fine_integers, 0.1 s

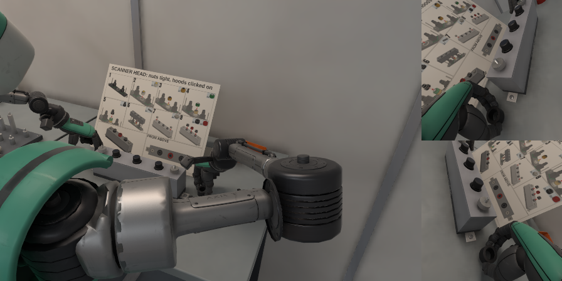R 532 -203 25, 0 -1 -100, 70 72 -1, 25, tips 14 27 124, 24 68 126, 6 65 125, -10 42 56, -22 41 51. L 527 206 27, 0 0 -100, -70 71 0, 25, tips 15 -25 124, 24 -65 126, 6 -65 125, -10 -41 57, -21 -41 52. Base. Camera -133 -456 598, 82 30 -50, 37 -93 5
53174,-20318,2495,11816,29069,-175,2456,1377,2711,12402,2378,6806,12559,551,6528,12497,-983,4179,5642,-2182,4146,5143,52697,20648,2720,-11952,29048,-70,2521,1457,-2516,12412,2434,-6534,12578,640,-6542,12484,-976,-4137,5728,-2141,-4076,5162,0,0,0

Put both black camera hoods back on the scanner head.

53099,-19917,6855,11806,29068,-166,955,1856,6154,10981,2106,4834,11939,512,4969,11813,-988,4202,5583,-2123,4074,5212,52622,20249,7081,-11953,29041,-68,1031,1712,-5090,11590,2172,-5147,12163,605,-5566,12113,-1062,-4200,5663,-2097,-4053,5170,-9,-7,-3
